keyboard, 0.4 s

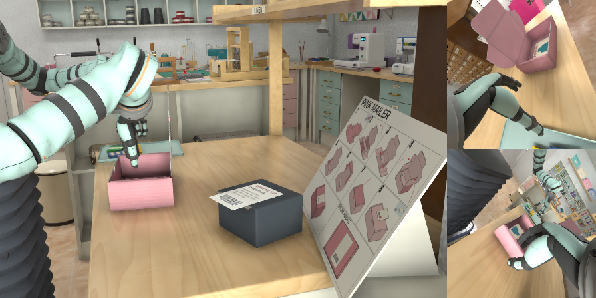R -178 219 783, 5 99 11, -32 -9 94, 34, tips 13 16 105, 17 63 105, 3 63 105. L -279 266 1217, 1 100 0, -79 1 61, 81, tips 12 9 104, 17 -88 105, 3 -88 105. Base. Camera 1142, -1 26 97, 100 3 0

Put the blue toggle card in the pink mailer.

L> a30 f7 w39 e17
